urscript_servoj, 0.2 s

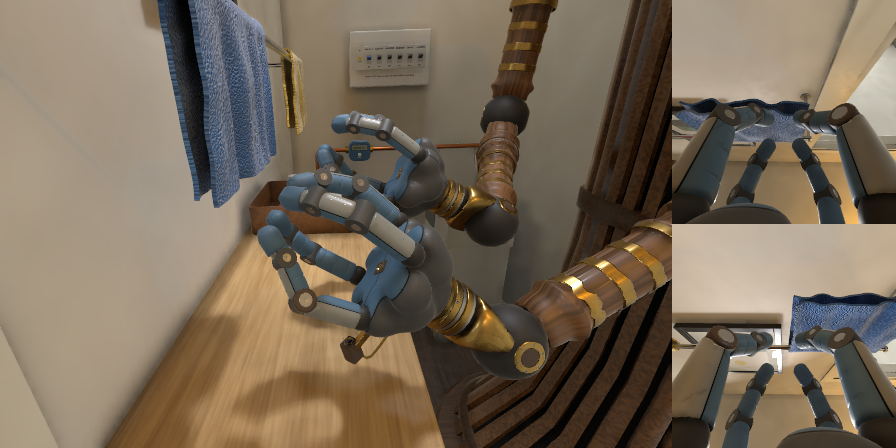R joints 48 7 -116 81 -117 -77 68, 544 115 1133, 88 0 48, -34 71 62, 48, tips 0 -34 180, 33 0 179, 0 34 179, -33 0 179. L joints 14 -16 1 83 -15 59 -28, 588 320 1092, 83 0 56, 40 71 -58, 41, tips 0 30 179, 31 0 179, 0 -30 179, -30 0 179. Torso joints 597. Base. Camera 534 632 1202, 3 -93 -36, -100 -2 -3
servoj([0.8352, 0.1294, -2.0210, 1.4051, -2.0488, -1.3354, 1.1850]) # right
rq_move(193) # right
set_thumb([0.000, -0.034, 0.180]) # right
set_index([0.033, 0.000, 0.179]) # right
set_middle([0.000, 0.034, 0.179]) # right
set_ring([-0.033, 0.000, 0.179]) # right
servoj([0.2465, -0.2726, 0.0222, 1.4459, -0.2561, 1.0305, -0.4950]) # left
rq_move(202) # left
set_thumb([0.000, 0.030, 0.179]) # left
set_index([0.031, 0.000, 0.179]) # left
set_middle([0.000, -0.030, 0.179]) # left
set_ring([-0.030, 0.000, 0.179]) # left
set_torso([0.597])
set_base([0.000, 0.000, 0.0000])

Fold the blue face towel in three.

servoj([0.7601, 0.1284, -1.9444, 1.3932, -2.0536, -1.3372, 1.1910]) # right
set_thumb([0.000, -0.033, 0.180]) # right
servoj([0.2464, -0.2730, 0.0225, 1.4474, -0.2565, 1.0297, -0.4945]) # left
set_thumb([0.000, 0.030, 0.178]) # left
set_middle([0.000, -0.030, 0.178]) # left
set_base([0.000, 0.000, 0.0002])
